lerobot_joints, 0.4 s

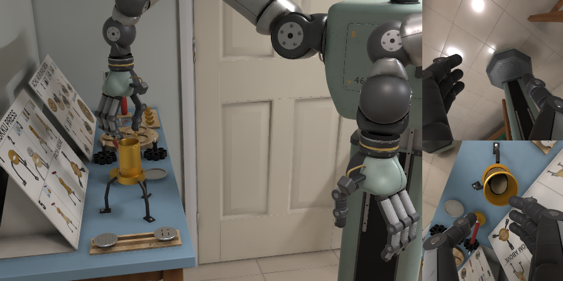R joints 10 123 -23 110 -66 25 121, 362 -570 208, 3 -1 -100, 97 -24 3, 48, tips 0 -33 145, 23 32 147, 0 32 147, -23 33 147. L joints 117 17 -113 101 -70 22 -119, 511 55 175, 0 -1 -100, -38 -92 0, 88, tips 0 54 145, 23 -52 147, 0 -52 147, -23 -52 147. Torso joints 718. Base. Camera 1260 175 620, -81 -45 -36, -48 88 -1
{"right_j1.pos": 9.9, "right_j2.pos": 122.6, "right_j3.pos": -22.7, "right_j4.pos": 110.3, "right_j5.pos": -66.2, "right_j6.pos": 25.3, "right_j7.pos": 120.7, "right_grip.pos": 38, "right_thumb_x.pos": 0.0, "right_thumb_y.pos": -33.1, "right_thumb_z.pos": 145.0, "right_index_x.pos": 23.0, "right_index_y.pos": 31.6, "right_index_z.pos": 146.8, "right_middle_x.pos": 0.0, "right_middle_y.pos": 32.4, "right_middle_z.pos": 146.7, "right_ring_x.pos": -23.0, "right_ring_y.pos": 32.6, "right_ring_z.pos": 146.5, "left_j1.pos": 116.9, "left_j2.pos": 16.8, "left_j3.pos": -113.2, "left_j4.pos": 101.0, "left_j5.pos": -70.0, "left_j6.pos": 22.2, "left_j7.pos": -119.4, "left_grip.pos": 70, "left_thumb_x.pos": 0.0, "left_thumb_y.pos": 54.1, "left_thumb_z.pos": 144.9, "left_index_x.pos": 23.0, "left_index_y.pos": -51.6, "left_index_z.pos": 146.7, "left_middle_x.pos": 0.0, "left_middle_y.pos": -51.9, "left_middle_z.pos": 146.5, "left_ring_x.pos": -23.0, "left_ring_y.pos": -51.8, "left_ring_z.pos": 146.6, "t1.pos": 718.1, "forward.pos": 0.0, "left.pos": 0.0, "turn_left.pos": 0.0}

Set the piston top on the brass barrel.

{"right_j1.pos": 21.1, "right_j2.pos": 124.1, "right_j3.pos": -43.8, "right_j4.pos": 104.4, "right_j5.pos": -62.1, "right_j6.pos": 25.0, "right_j7.pos": 121.8, "right_grip.pos": 33, "right_thumb_x.pos": 0.0, "right_thumb_y.pos": -30.7, "right_thumb_z.pos": 144.8, "right_index_x.pos": 23.0, "right_index_y.pos": 29.3, "right_index_z.pos": 146.8, "right_middle_x.pos": 0.0, "right_middle_y.pos": 29.4, "right_middle_z.pos": 146.7, "right_ring_x.pos": -23.0, "right_ring_y.pos": 29.5, "right_ring_z.pos": 146.5, "left_j1.pos": 116.8, "left_j2.pos": 16.7, "left_j3.pos": -113.3, "left_j4.pos": 100.8, "left_j5.pos": -69.9, "left_j6.pos": 22.2, "left_j7.pos": -119.5, "left_grip.pos": 71, "left_thumb_x.pos": 0.0, "left_thumb_y.pos": 54.2, "left_thumb_z.pos": 145.0, "left_index_x.pos": 23.0, "left_index_y.pos": -52.2, "left_index_z.pos": 146.6, "left_middle_x.pos": 0.0, "left_middle_y.pos": -52.3, "left_middle_z.pos": 146.5, "left_ring_x.pos": -23.0, "left_ring_y.pos": -52.2, "left_ring_z.pos": 146.6, "t1.pos": 718.4, "forward.pos": -0.1, "left.pos": 0.0, "turn_left.pos": 0.0}
